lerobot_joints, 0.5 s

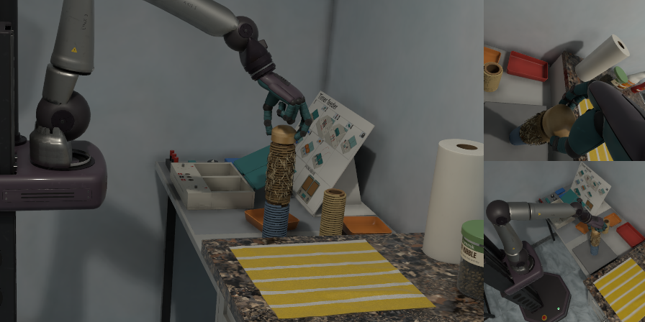R joints 5 9 -4 106 -22 32 35, 537 -90 331, -1 0 -100, 88 -47 -1, 48, tips 14 15 124, 24 78 125, 6 78 125, -10 43 56, -22 42 51. Torso joints 686. Base. Camera -32 -1716 788, 27 92 -30, 96 -26 8
{"j1.pos": 4.6, "j2.pos": 9.2, "j3.pos": -3.5, "j4.pos": 105.7, "j5.pos": -21.6, "j6.pos": 32.0, "j7.pos": 34.8, "grip.pos": 50, "thumb_x.pos": 14.0, "thumb_y.pos": 15.3, "thumb_z.pos": 124.3, "index_x.pos": 24.1, "index_y.pos": 78.1, "index_z.pos": 125.3, "middle_x.pos": 5.8, "middle_y.pos": 78.4, "middle_z.pos": 125.3, "ring_x.pos": -10.1, "ring_y.pos": 43.2, "ring_z.pos": 55.6, "little_x.pos": -21.9, "little_y.pos": 41.6, "little_z.pos": 50.5, "t1.pos": 685.5, "forward.pos": 0.0, "left.pos": 0.0, "turn_left.pos": 0.0}

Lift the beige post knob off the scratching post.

{"j1.pos": 42.3, "j2.pos": 12.8, "j3.pos": 26.7, "j4.pos": 103.0, "j5.pos": 20.3, "j6.pos": 34.1, "j7.pos": -42.6, "grip.pos": 35, "thumb_x.pos": 17.1, "thumb_y.pos": 44.4, "thumb_z.pos": 117.3, "index_x.pos": 22.8, "index_y.pos": 63.2, "index_z.pos": 123.3, "middle_x.pos": 5.9, "middle_y.pos": 62.1, "middle_z.pos": 121.1, "ring_x.pos": -10.4, "ring_y.pos": 42.6, "ring_z.pos": 55.9, "little_x.pos": -21.5, "little_y.pos": 41.6, "little_z.pos": 50.5, "t1.pos": 686.5, "forward.pos": -0.1, "left.pos": 0.2, "turn_left.pos": 0.0}
